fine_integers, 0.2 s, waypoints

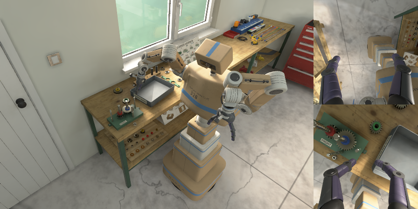R 301 -457 195, 11 -19 -98, -86 -50 0, 46, tips 0 -32 146, 0 31 146. L 328 282 366, 0 0 -100, 0 -100 0, 126, tips 0 75 146, 0 -74 147. Base. Camera 1043 555 1151, -51 -55 -66, -73 68 0
30053,-45657,19469,26179,-15073,2855,4616,0,-3200,14572,0,3076,14623,32842,28228,36620,31406,-2,-34,12610,0,7456,14602,0,-7408,14653,0,0,0

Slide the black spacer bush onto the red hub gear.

30030,-45693,19458,26182,-15072,2857,4650,0,-3272,14540,0,3114,14630,32814,28184,36637,31406,-1,-42,12610,0,7456,14602,0,-7408,14653,-4658,739,-1
